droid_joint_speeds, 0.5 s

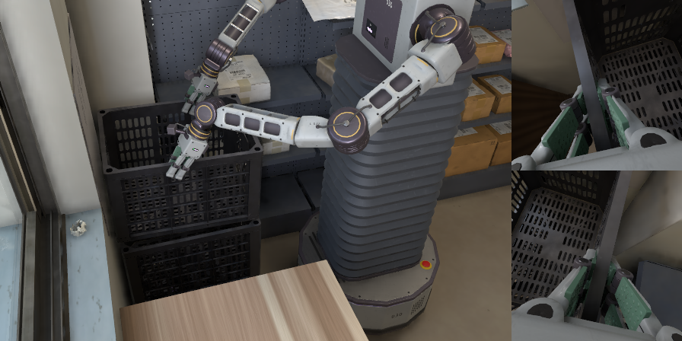R joints 63 52 -85 97 -135 57 58, 671 -261 170, 51 -1 -86, -1 -100 0, 13. L joints 56 15 -63 63 -147 64 46, 781 68 167, 52 -3 -85, -1 -100 3, 13. Torso joints 457. Camera 911 1352 1220, -22 -74 -64, -96 29 0

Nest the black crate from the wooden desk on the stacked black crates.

[-0.05, -0.07, -0.02, -0.14, 0.00, -0.07, -0.06, 0.99, -0.03, -0.06, -0.02, -0.15, -0.02, -0.09, 0.00, 1.00, 0.000]
